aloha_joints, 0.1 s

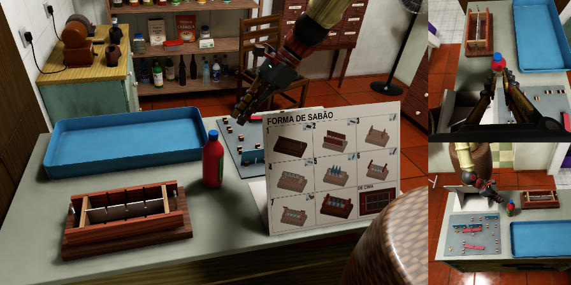R joints 4 16 38 94 -123 -43 -128, 589 117 224, 12 56 -82, 97 -22 -1, 15. Torso joints 269. Base. Camera -14 502 678, 71 -35 -61, -44 -90 1
[0.075, 0.271, 0.656, 1.644, -2.150, -0.749, -2.229, 0.11, 0.269, 0.000, 0.000, 0.000]

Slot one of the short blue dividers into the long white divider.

[0.146, 0.341, 0.676, 1.593, -2.166, -0.749, -2.300, 0.11, 0.269, 0.000, 0.000, 0.000]
